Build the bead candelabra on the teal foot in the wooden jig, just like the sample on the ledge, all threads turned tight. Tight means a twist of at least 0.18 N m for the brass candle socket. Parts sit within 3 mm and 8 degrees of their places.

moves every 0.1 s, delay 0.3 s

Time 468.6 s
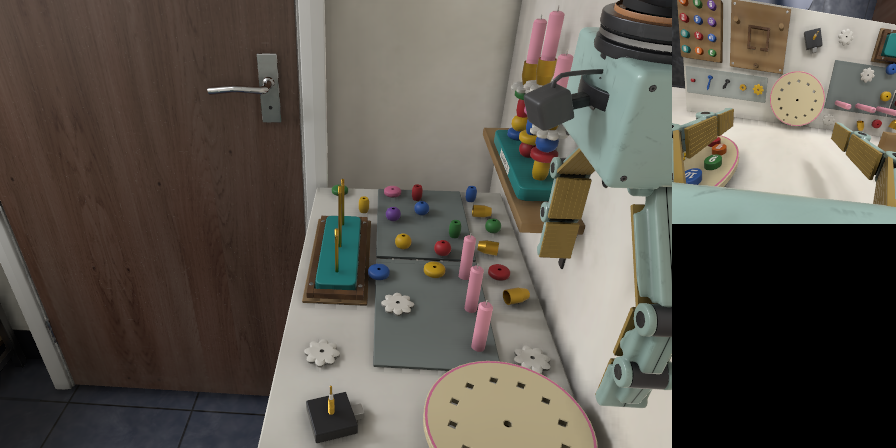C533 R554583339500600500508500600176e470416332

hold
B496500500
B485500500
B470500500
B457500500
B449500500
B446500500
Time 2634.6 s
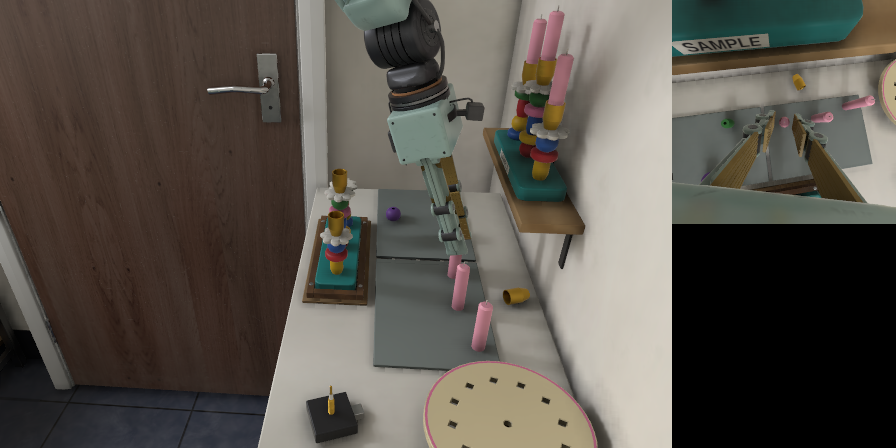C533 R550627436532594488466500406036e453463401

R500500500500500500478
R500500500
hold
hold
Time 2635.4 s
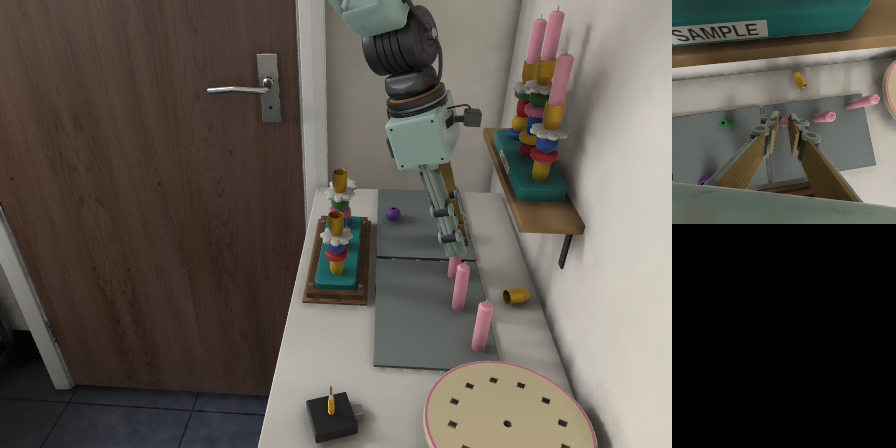C533 R549628436532594489466500406018e453464401

R500500500500500500504
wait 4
R500491500
R500484500
R499490500
R500504500
R501512500
R501510501
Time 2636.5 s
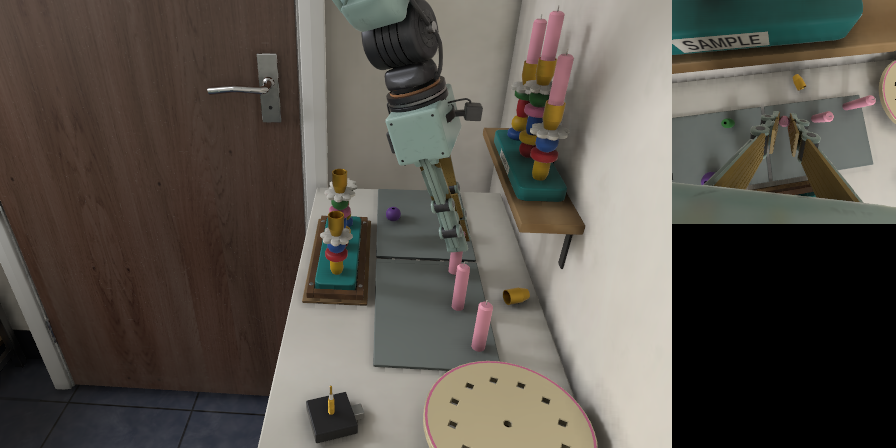C533 R549624436532594489466500406018e451461400

R500506501
hold
hold
hold
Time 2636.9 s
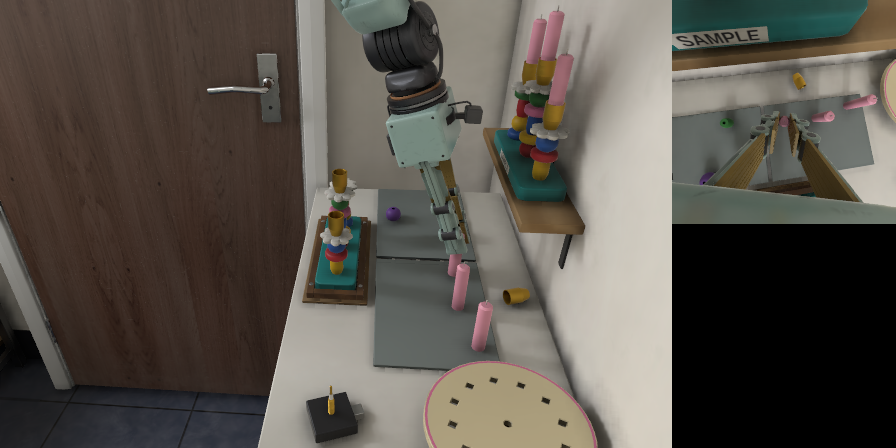C533 R550628436532594488466500406018e453464401

R500501500500500500511
hold
R500500500
hold
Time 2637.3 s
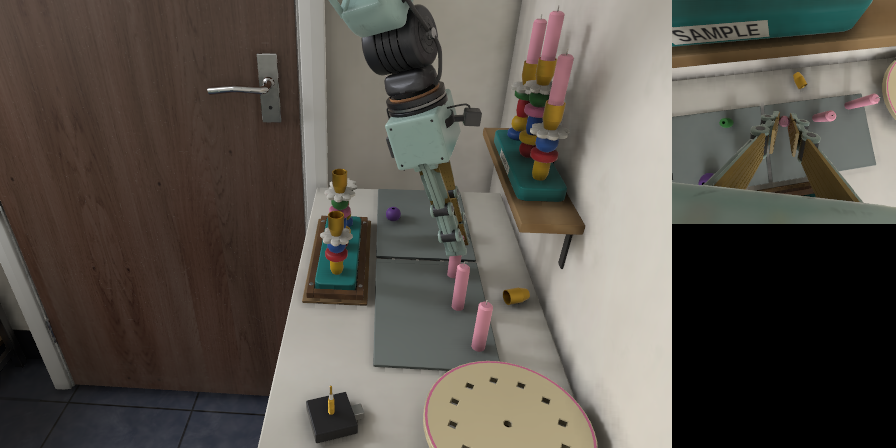C533 R549628436532594489466500406018e453464401

hold
hold
hold
hold
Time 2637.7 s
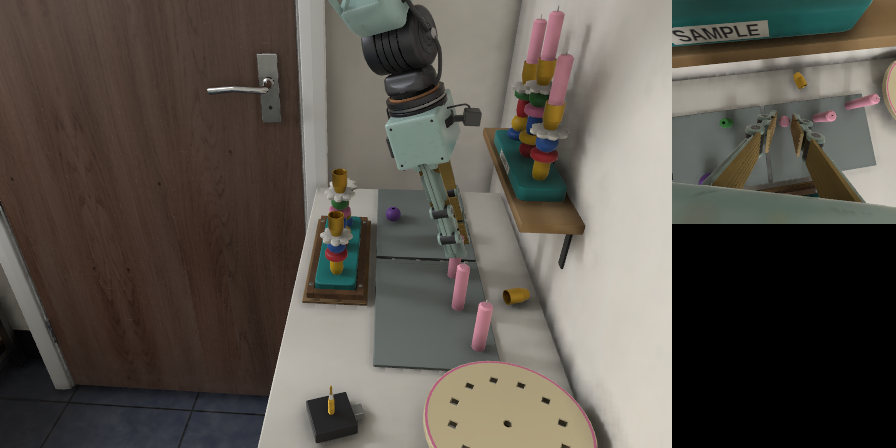C533 R549628436532594489466500406030e453464401

hold
hold
hold
hold
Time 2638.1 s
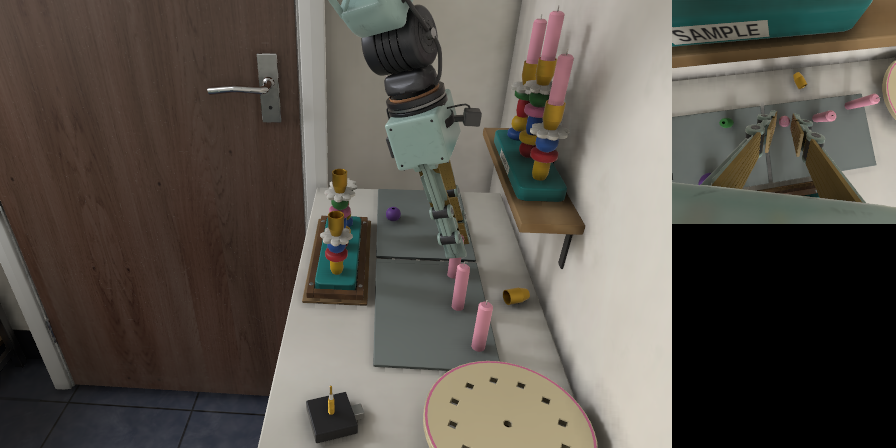C533 R549628436532594489466500406030e453464401

R500483500
R500468499500500500506
R500466499
R501480500
R500493500
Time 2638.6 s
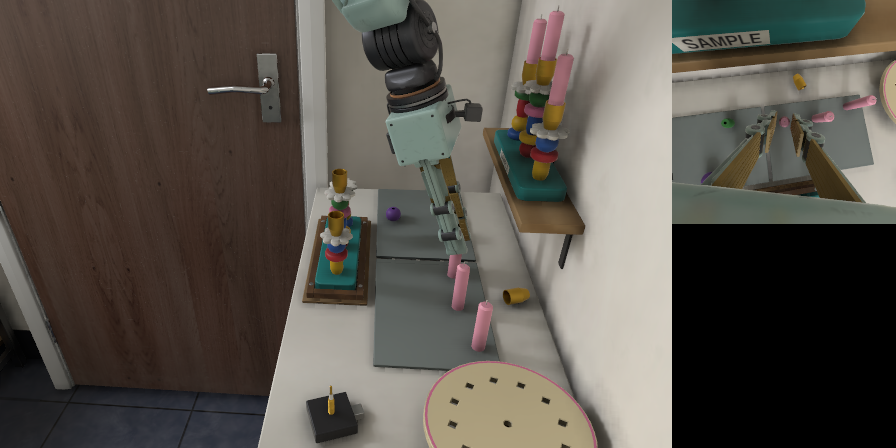C533 R549619436533594489467500406033e451460400

R500497500
hold
hold
hold
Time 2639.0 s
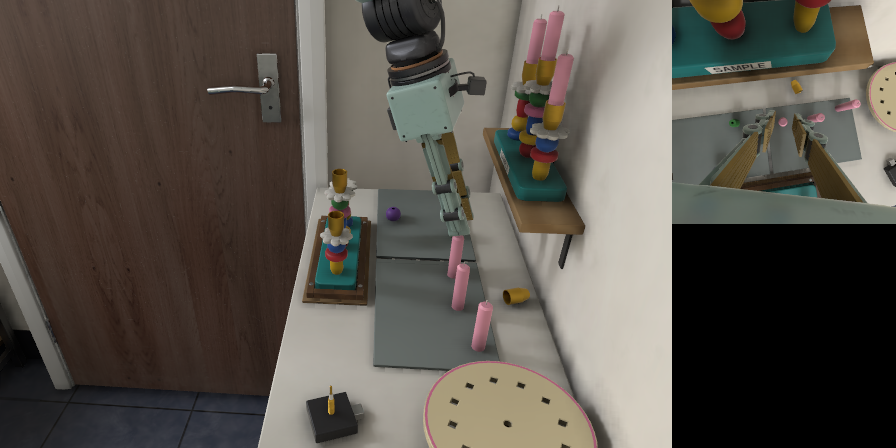C533 R549616436532594489466500406036e449456399

hold
R500515500
R500530500
R501533500
R500523500
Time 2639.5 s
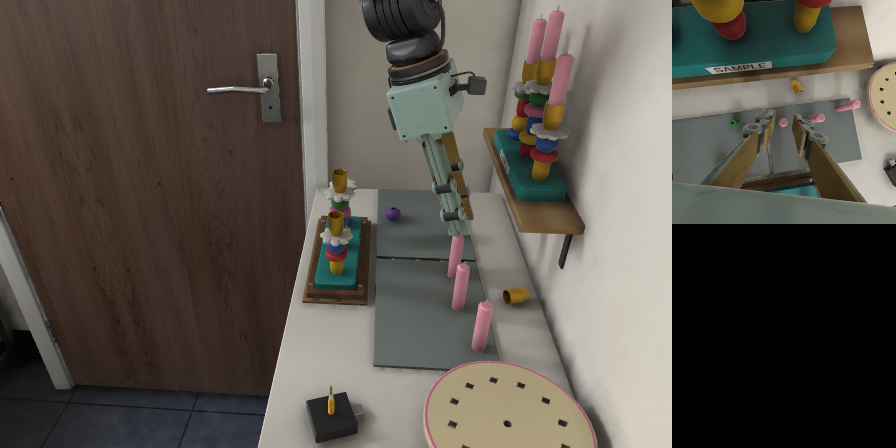C533 R549616436532594489466500406036e450458399

R500510500
hold
hold
R499499500500500500478
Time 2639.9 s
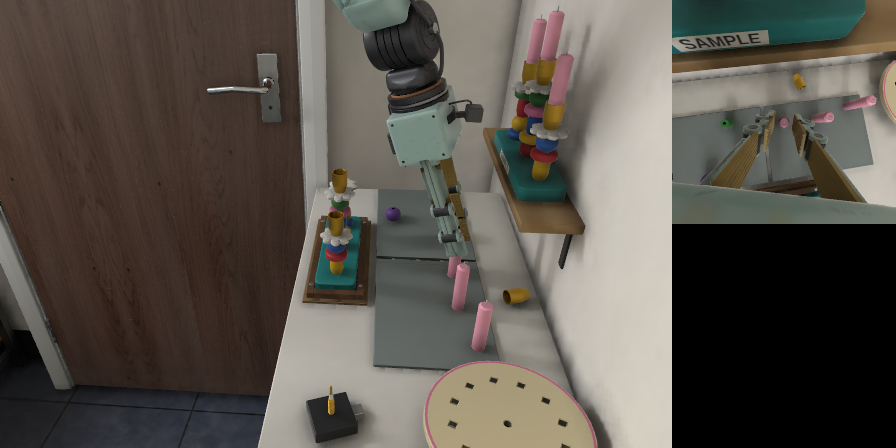C533 R550628436532594488466500406036e453464401

hold
R500500500
hold
hold
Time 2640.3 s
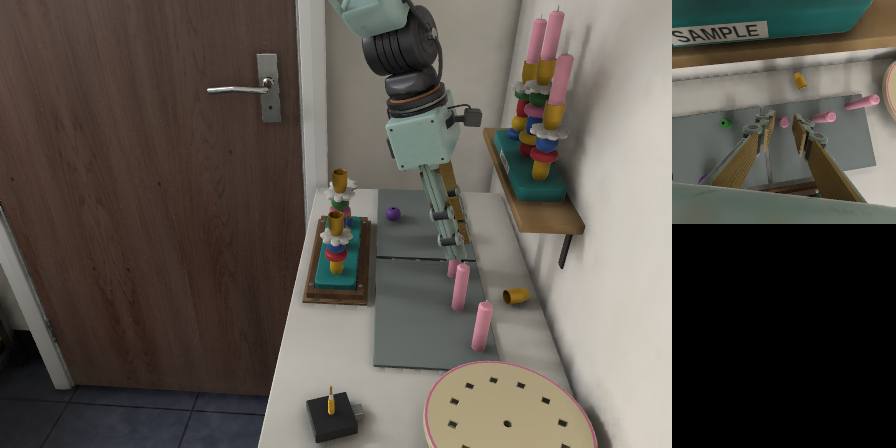C533 R549628436532594488466500406031e453464401

hold
R500500500500500500493
R500500500500500500504
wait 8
R500491500
R500484500
R499490500
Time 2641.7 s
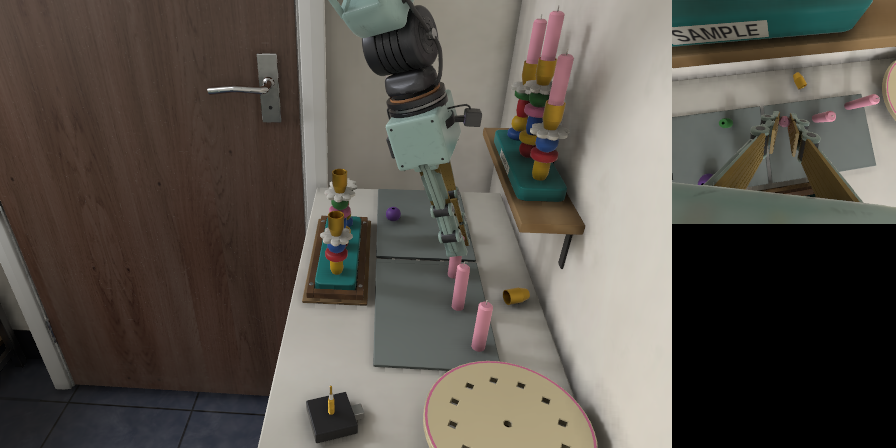C533 R550628436532594488466500406018e453464401

R501504500
R501512500
R500510500
R500506500
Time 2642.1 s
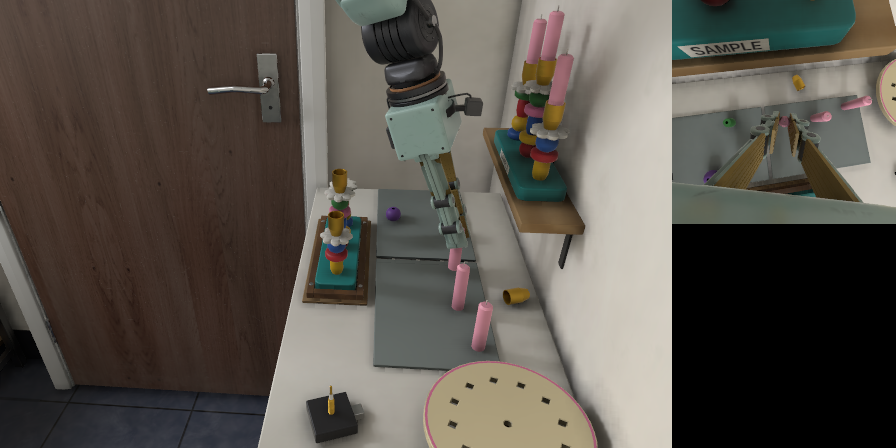C533 R550626436532594488466500406018e452462401

hold
hold
hold
hold
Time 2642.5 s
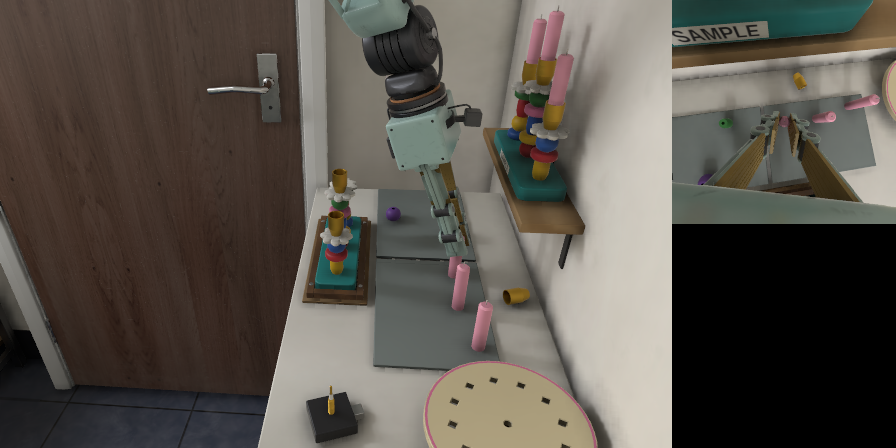C533 R550628436532594488467500406018e453464401

R500500500500500500511
hold
hold
hold
hold
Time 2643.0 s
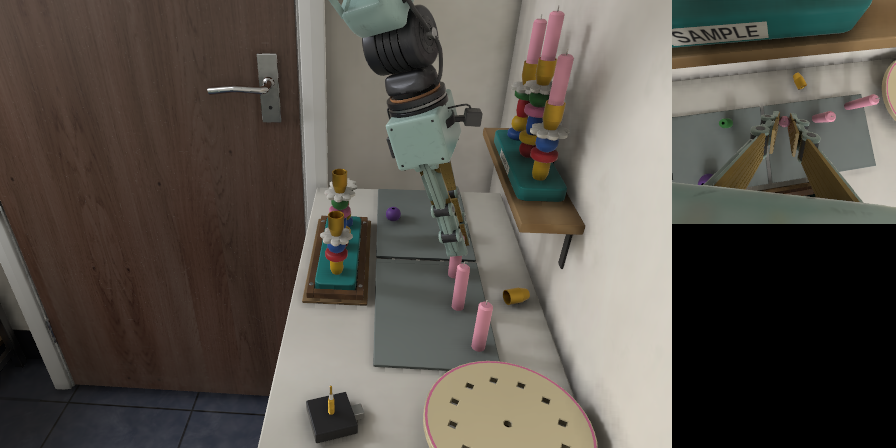C533 R550628436532594488467500406028e453464401

hold
R500483500
R500468500500500500506
R499466500
R500481501
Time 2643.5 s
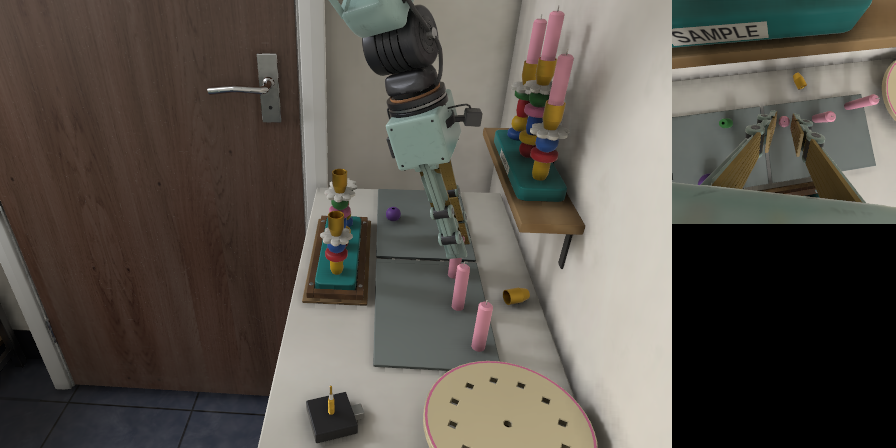C533 R550624436532594488467500406030e452462401

R500493500
hold
hold
hold
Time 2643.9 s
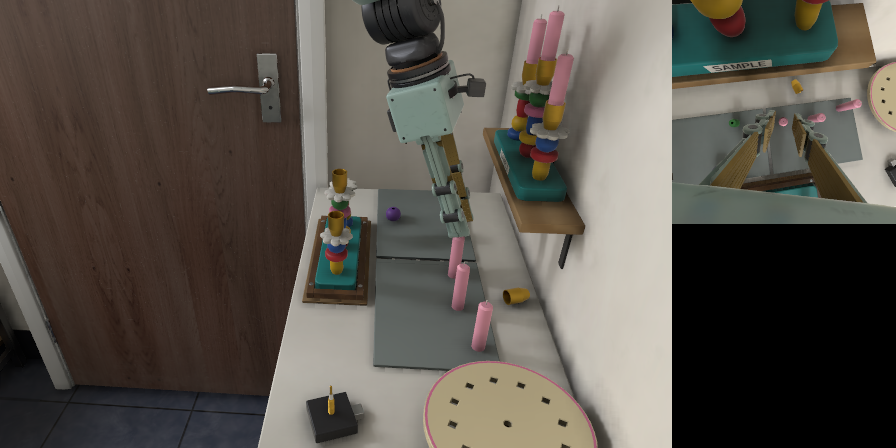C533 R549616436532594489467500406036e449457399

hold
hold
R500516500
R500530500
R501533500
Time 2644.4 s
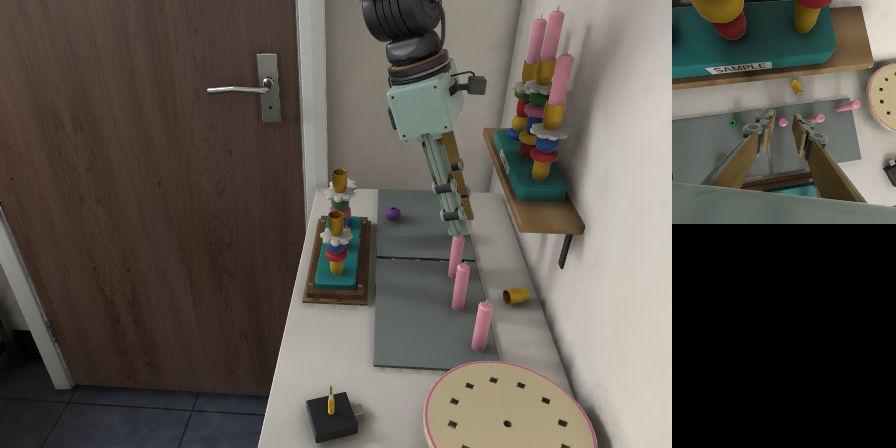C533 R549616436532594488466500406036e449457399

R500522500
R500510501
hold
hold
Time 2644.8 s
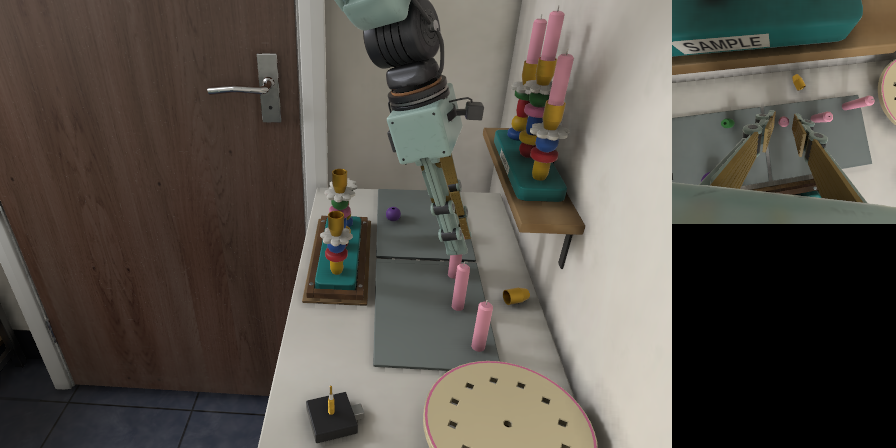C533 R550627436532594488466500406036e453464401

R500499499500500500478
hold
R500500500
hold
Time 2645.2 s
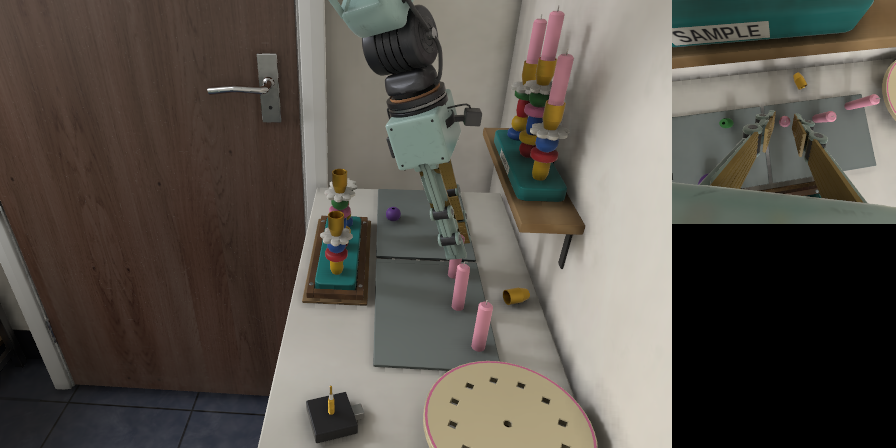C533 R550628436532594488467500406036e453464401

hold
hold
hold
R500500500500500500493
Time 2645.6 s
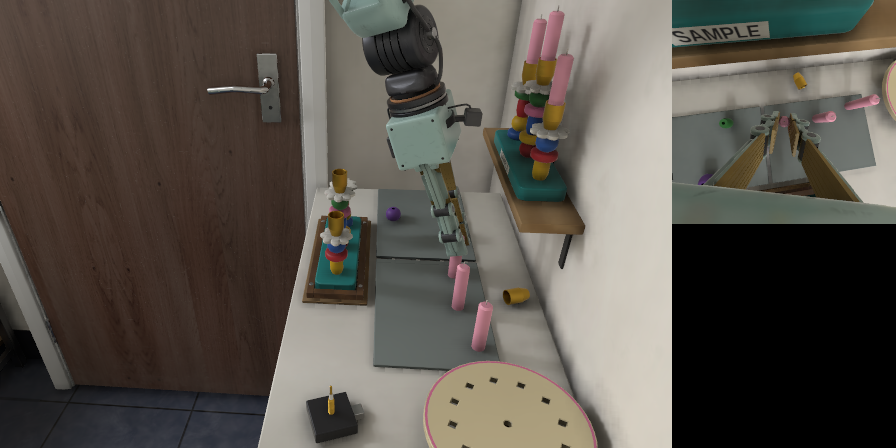C533 R550628436532594488466500406018e453464401

R500500500500500500504
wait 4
R500491500
R500484500
R499490500
R500504500
R501512500500500500500
R500510500
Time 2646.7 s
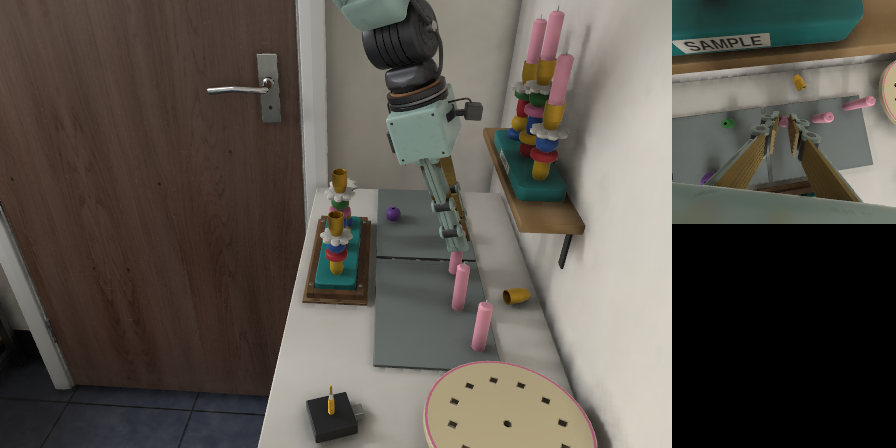C533 R549624436532594488466500406018e451461401

R500506500
hold
hold
hold
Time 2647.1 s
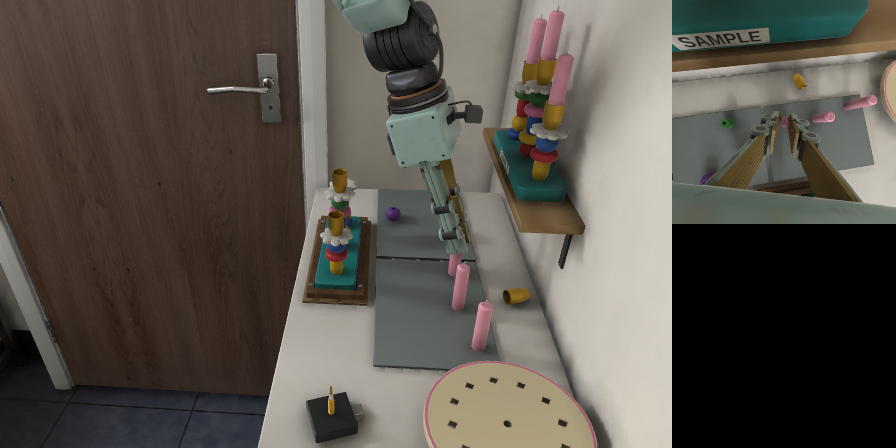C533 R550628436532594488466500406018e453464401

R500501499500500500511
hold
hold
hold
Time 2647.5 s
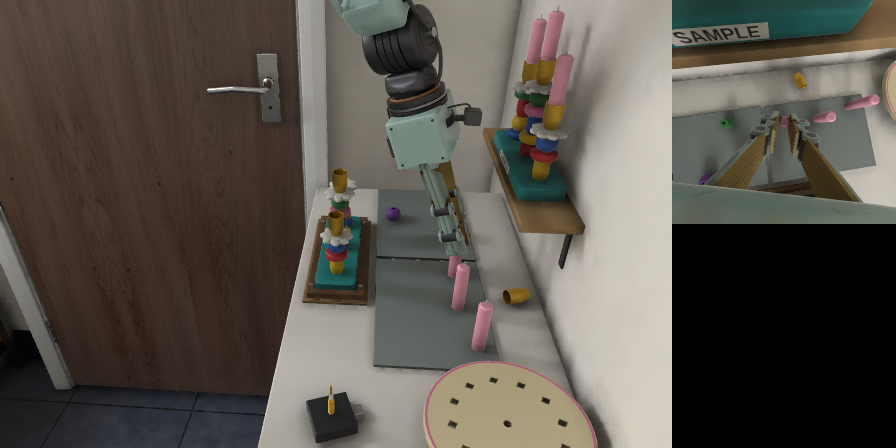C533 R550628436532594489467500406018e453464401

hold
hold
hold
hold
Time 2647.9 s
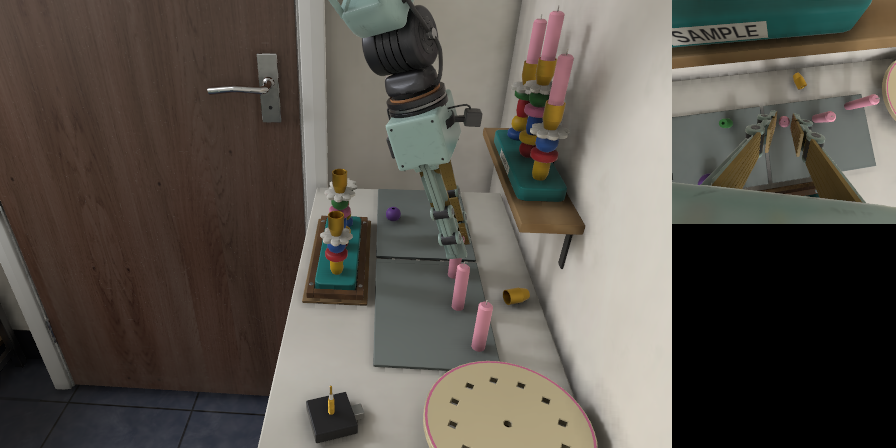C533 R550628436532594489467500406030e453464401

hold
R500483500
R500468501500500500506
R499467500
R500480500
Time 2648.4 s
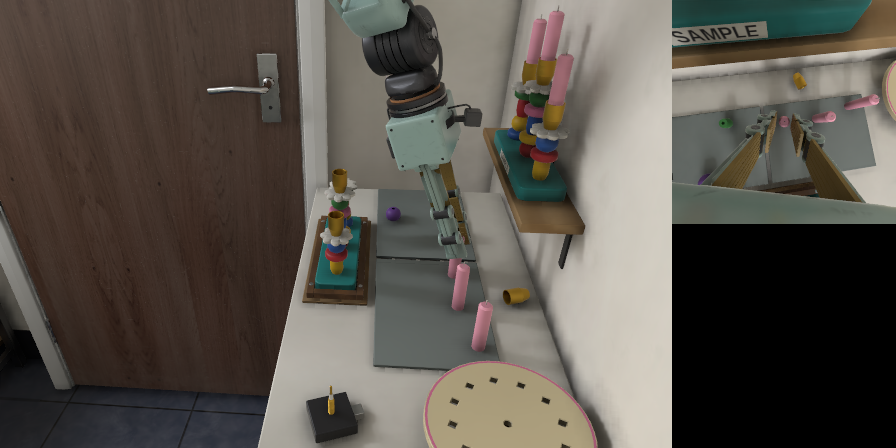C533 R550624436532594489467500406030e452462401

R500493500
hold
hold
R500500500
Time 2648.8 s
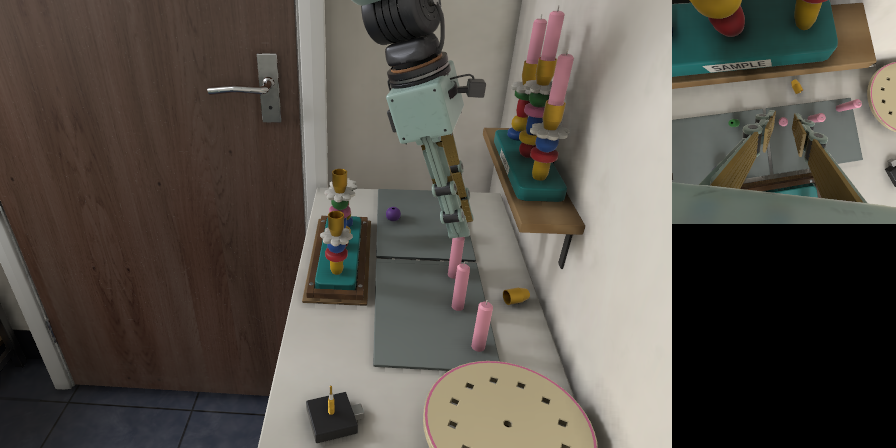C533 R549616436532594489467500406036e449456399

hold
hold
hold
R500516500
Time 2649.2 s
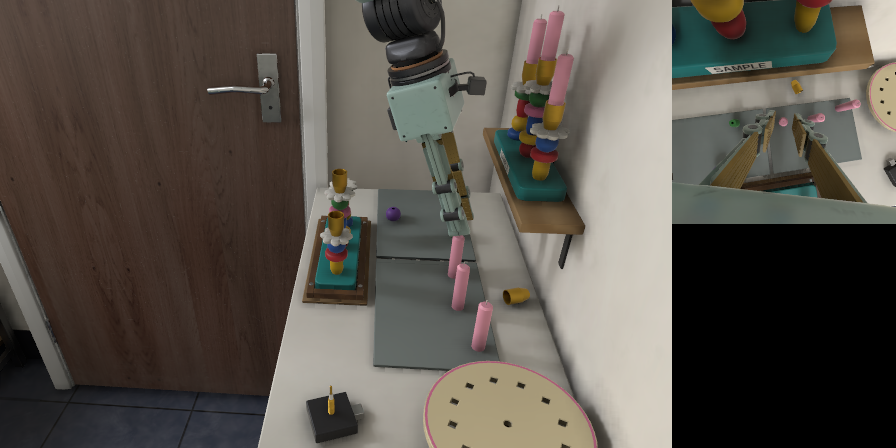C533 R549616436532594489467500406036e449456399

R501530500
R501533500
R500522499
R499510500
hold
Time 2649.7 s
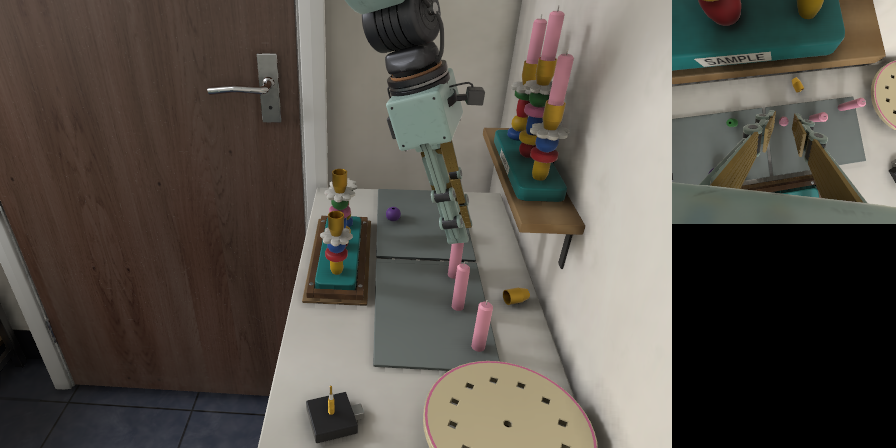C533 R550624436532594488466500406036e452463401

hold
R500499499500500500478
hold
R500500500
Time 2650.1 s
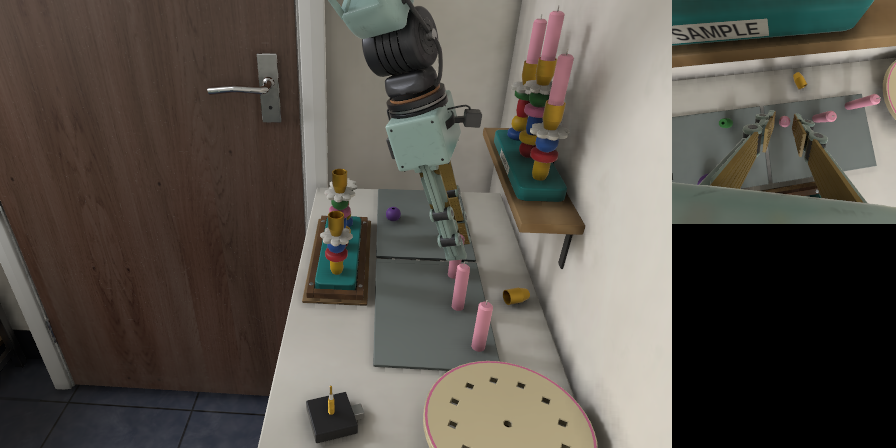C533 R549628436532594488467500406036e453464401

hold
hold
hold
hold
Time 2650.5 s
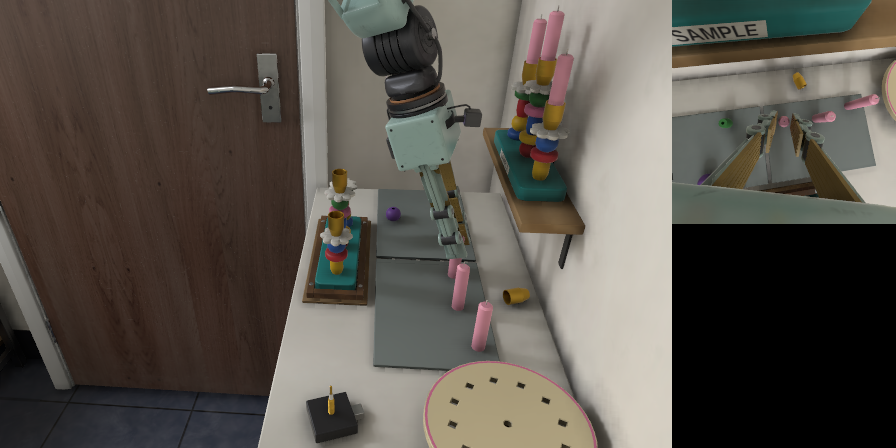C533 R550628436532594488467500406019e453464401

R500500500500500500493
R500500500500500500504
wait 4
R500491500
R500484500
R499490500
R500504500
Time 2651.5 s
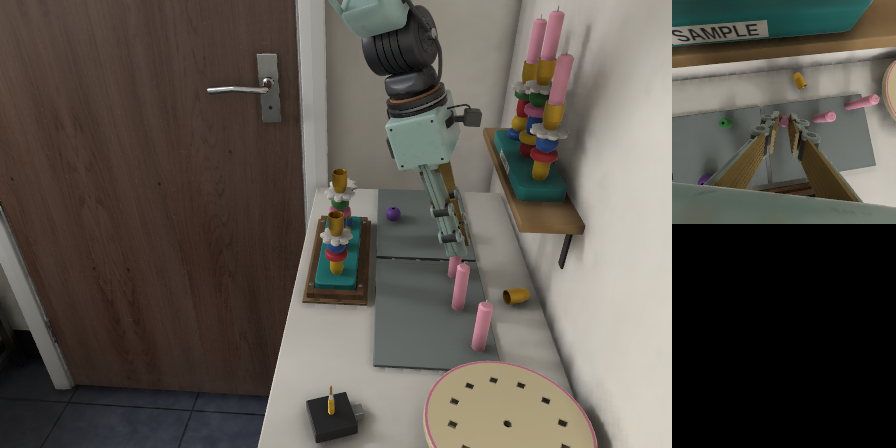C533 R550627436532594488467500406018e452463401

R501512500
R501510500
R500506500
hold
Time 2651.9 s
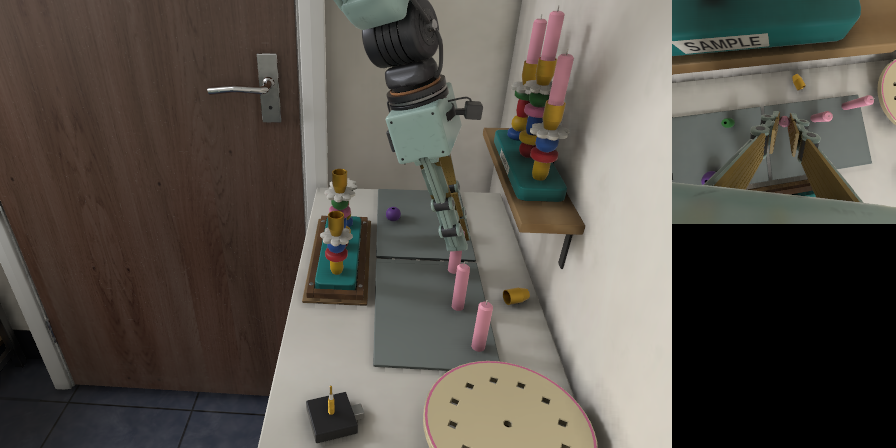C533 R549626436532594488466500406018e452463401

hold
hold
R500501500500500500511
hold
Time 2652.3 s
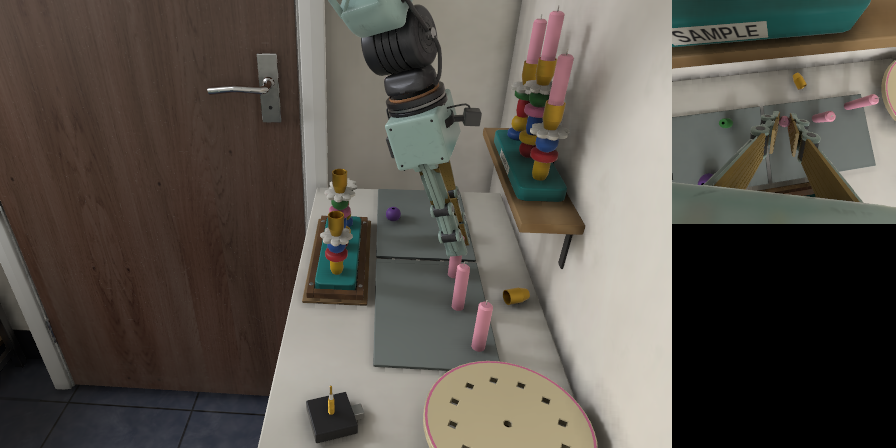C533 R549628436532594488467500406018e453464401

hold
hold
hold
hold
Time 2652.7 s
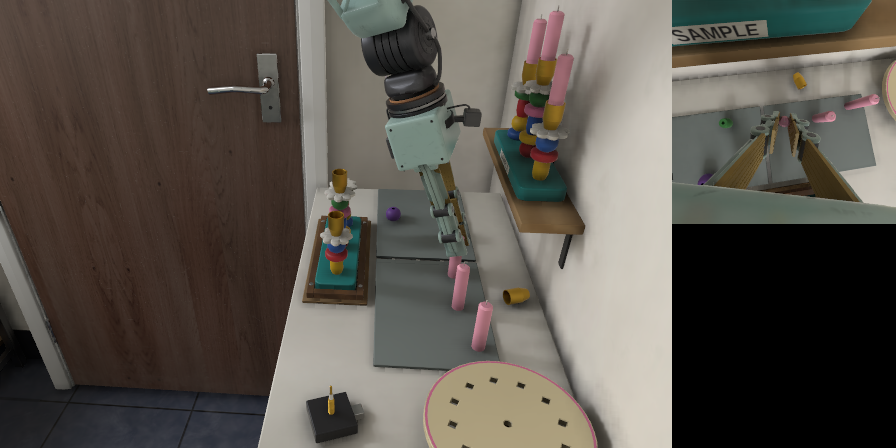C533 R549628436532594488467500406028e453464401

hold
hold
hold
hold
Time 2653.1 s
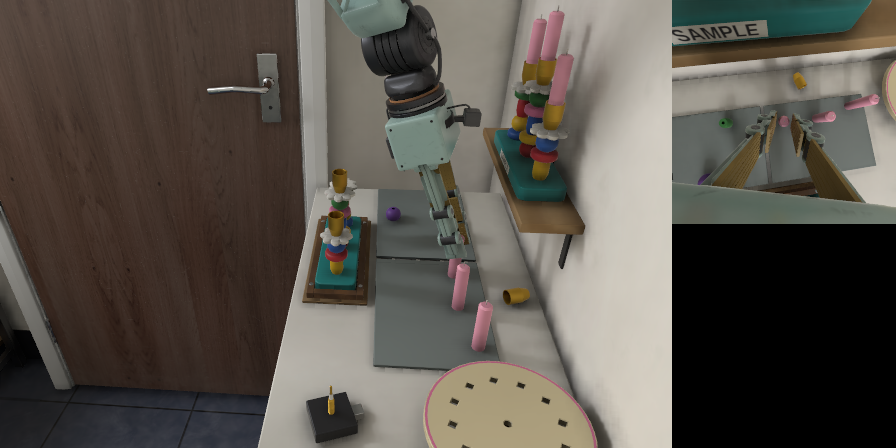C533 R549628436532594488467500406030e453464401

hold
R500483500
R500467500500500500506
R499466500
R501481501
